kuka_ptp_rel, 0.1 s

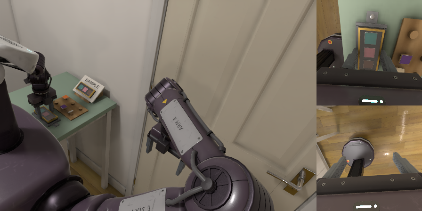R joints -20 139 45 122 -73 45 157, 390 -210 1097, 0 0 -100, 0 -100 0, 110. L joints -14 131 -18 119 -41 19 39, 355 436 891, 0 0 -100, 100 4 0, 51. Torso joints 688. Base. Camera -35 -396 1663, 68 40 -61, 60 -78 17

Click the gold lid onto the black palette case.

R: PTP_REL {A1 0.05, A2 -0.05, A3 0.00, A4 0.06, A5 -0.02, A6 0.00, A7 0.00}
L: PTP_REL {A1 0.07, A2 0.01, A3 -0.05, A4 0.06, A5 0.00, A6 -0.02, A7 0.01}
L: GRIP(66.0)
